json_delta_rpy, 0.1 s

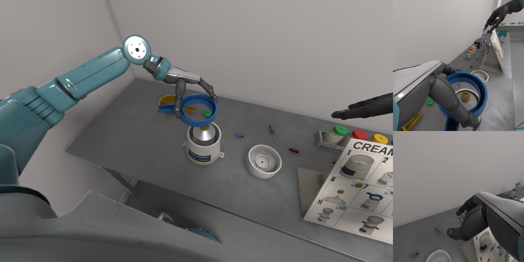R 476 -213 334, 44 43 -79, 71 -71 0, 26, tips 15 19 124, 15 75 126, 7 44 74. L 458 140 242, -38 -46 -81, -77 64 0, 96, tips 15 19 119, 21 -111 121, 4 -111 123. Base. Head 20 53. Camera 126 25 591, 57 20 -80, 34 -94 0

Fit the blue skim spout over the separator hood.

{"right": {"grip": 0.26}, "left": {"position": {"x": -0.1, "y": -6.8, "z": -5.5}, "rotation": {"roll": 0.0, "pitch": 0.1, "yaw": -3.9}}}
